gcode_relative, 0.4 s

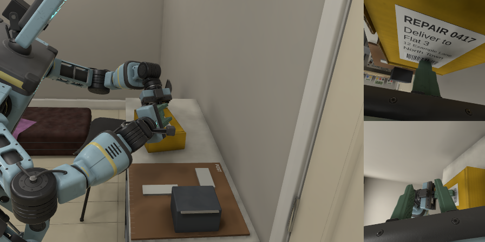R 588 -116 199, 53 85 -1, 32 -21 -92, 36. L 593 58 86, 22 -68 -70, 95 31 1, 0. Base. Camera 467 -1238 717, 14 89 -43, 99 -12 8

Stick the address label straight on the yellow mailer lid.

T2 G91 G1 X-11.8 Y24.8 Z31.6 A0.0 B0.0 C0.0 S0.5
